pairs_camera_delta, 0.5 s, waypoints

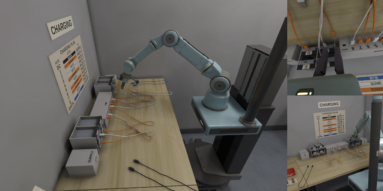R -161 -64 1217, -36 81 47, 12 54 -84, 18. Base. Camera 707, -2 -84 -54

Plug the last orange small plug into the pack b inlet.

position x=-17 y=+38 z=+22 rotation rx=+0.0 ry=-0.1 rz=+0.1 | base forward=+0 left=+0 turn_left=+0.0
